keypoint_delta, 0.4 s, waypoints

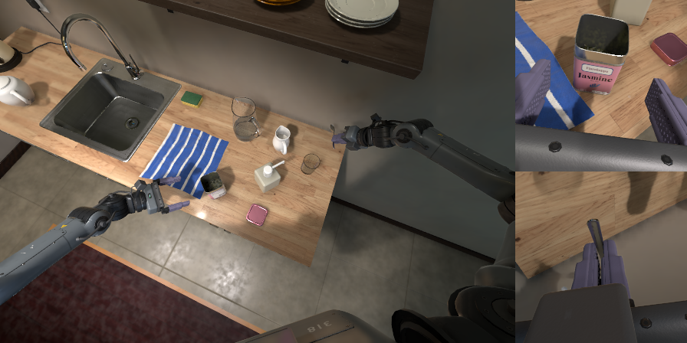R 325 729 427, -39 82 41, -83 -51 23, 7. L -284 730 205, 80 47 38, 43 0 -90, 94. Base. Camera 880, 0 93 36, 100 0 0

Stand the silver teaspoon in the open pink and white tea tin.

R412428481469498469490504479 L500500500 B500500500
